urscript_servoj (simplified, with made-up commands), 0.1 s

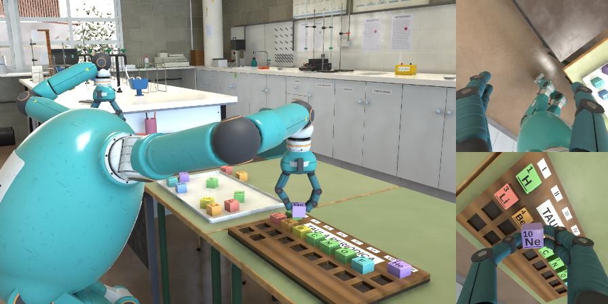R joints 102 108 -62 112 106 -90 65, 447 -408 854, 1 0 -100, 83 -56 0, 30, tips 0 -23 145, 12 24 147, -12 24 147. L joints 128 146 -61 127 -56 115 -28, 221 462 979, -1 1 -100, 69 -72 -1, 126, tips 0 75 145, 12 -74 147, -12 -74 147. Torso joints 299. Base. Camera -268 -1229 1251, 51 83 -23, 85 -53 -2
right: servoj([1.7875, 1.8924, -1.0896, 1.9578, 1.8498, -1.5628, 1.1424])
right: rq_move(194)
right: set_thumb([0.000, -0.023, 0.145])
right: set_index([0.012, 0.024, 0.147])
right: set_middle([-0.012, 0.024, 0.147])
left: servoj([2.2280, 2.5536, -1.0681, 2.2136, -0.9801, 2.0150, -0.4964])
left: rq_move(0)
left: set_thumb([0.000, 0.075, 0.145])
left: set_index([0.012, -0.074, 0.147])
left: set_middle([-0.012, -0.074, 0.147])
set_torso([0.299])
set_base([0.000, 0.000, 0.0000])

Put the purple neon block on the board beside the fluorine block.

right: servoj([1.7135, 1.9989, -1.1163, 1.8007, 1.8746, -1.5273, 1.1505])
right: rq_move(224)
right: set_thumb([0.000, -0.017, 0.144])
right: set_index([0.012, 0.020, 0.146])
right: set_middle([-0.012, 0.021, 0.146])
left: servoj([2.2272, 2.5528, -1.0677, 2.2137, -0.9806, 2.0154, -0.4959])
set_base([0.000, 0.000, -0.0001])
